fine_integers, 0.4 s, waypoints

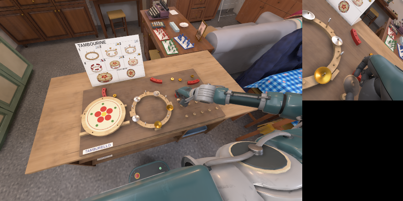R 430 -295 90, 0 0 -100, 99 17 0, 23, tips 16 20 107, 17 72 108, 7 44 67, -10 41 59, -21 40 53. Base. Camera 119 -24 680, 52 -14 -84, -27 -96 0
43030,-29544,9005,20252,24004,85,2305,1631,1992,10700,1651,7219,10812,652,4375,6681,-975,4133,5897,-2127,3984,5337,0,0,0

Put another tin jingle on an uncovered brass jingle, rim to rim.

42925,-23516,5222,20271,24056,-99,849,1627,2386,10592,1761,6666,10646,650,4376,6671,-995,4065,5935,-2092,3957,5378,-10,10,-1
